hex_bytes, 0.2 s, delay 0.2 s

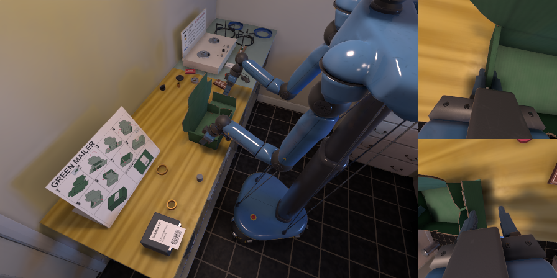R 137 900 1084, -31 93 -20, 31 30 90, 50. L -5 964 742, -42 89 18, 39 0 92, 13. Base. Camera 1003, 2 79 62, 100 -3 0

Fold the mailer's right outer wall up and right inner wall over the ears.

81B6567FB76580A7F0155800800800800800800E94800800800
